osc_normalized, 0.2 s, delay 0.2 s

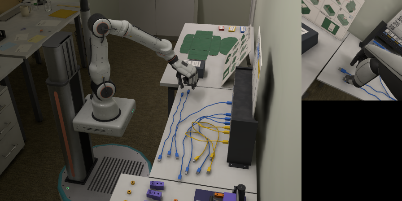R 492 272 58, 2 5 -100, 100 -2 2, 27, tips 21 33 177, 22 100 178, 9 62 106, -14 57 94, -31 56 85. Base. Camera 745 -1514 1144, -22 81 -55, 97 24 -3

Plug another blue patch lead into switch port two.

[0.008, 0.020, -0.048, -0.001, 0.000, 0.007, 0.77, 0.003, 0.019, 0.000, 0.001, -0.053, 0.000, 0.000, 0.000, 0.000, 0.000, 0.000, 0.000, 0.000, 0.000, 0.000, 0.000, 0.000, 0.000]
